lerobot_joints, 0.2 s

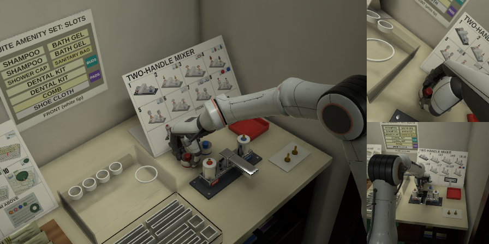R joints 1 26 101 -1 19 -9, 733 19 24, -1 1 -100, 100 1 -1, 37, tips 22 36 176, 33 93 178, 9 94 178, -14 61 79, -31 59 72. Torso joints 408. Base. Camera -11 595 964, 61 -47 -64, -64 -76 -6
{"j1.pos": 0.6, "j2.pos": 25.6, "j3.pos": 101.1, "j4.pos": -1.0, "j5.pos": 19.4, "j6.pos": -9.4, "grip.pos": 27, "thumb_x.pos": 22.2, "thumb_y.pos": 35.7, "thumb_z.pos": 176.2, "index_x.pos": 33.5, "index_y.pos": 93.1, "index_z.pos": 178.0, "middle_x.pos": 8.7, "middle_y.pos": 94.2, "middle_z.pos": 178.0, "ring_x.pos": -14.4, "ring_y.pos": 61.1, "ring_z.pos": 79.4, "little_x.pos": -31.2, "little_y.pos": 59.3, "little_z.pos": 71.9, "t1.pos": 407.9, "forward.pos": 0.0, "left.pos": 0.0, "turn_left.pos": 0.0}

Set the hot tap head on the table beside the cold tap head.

{"j1.pos": 0.6, "j2.pos": 25.6, "j3.pos": 101.1, "j4.pos": -1.1, "j5.pos": 19.5, "j6.pos": -9.5, "grip.pos": 23, "thumb_x.pos": 22.2, "thumb_y.pos": 34.7, "thumb_z.pos": 176.2, "index_x.pos": 33.5, "index_y.pos": 94.1, "index_z.pos": 178.0, "middle_x.pos": 9.7, "middle_y.pos": 94.2, "middle_z.pos": 178.0, "ring_x.pos": -15.0, "ring_y.pos": 61.0, "ring_z.pos": 79.6, "little_x.pos": -30.4, "little_y.pos": 58.8, "little_z.pos": 72.4, "t1.pos": 407.9, "forward.pos": 0.0, "left.pos": 0.0, "turn_left.pos": 0.0}
